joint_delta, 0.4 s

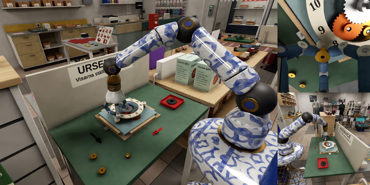R joints 4 51 49 87 -42 61 -155, 530 240 78, 1 0 -100, -86 -51 -1, 19, tips 0 -20 132, 15 8 132, -14 8 132. Torso joints 524. Base. Camera 11 580 549, 63 -60 -49, -70 -72 -2

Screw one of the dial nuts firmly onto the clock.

R498505496502496493503485t500506497i493494495m506495495 B500500500
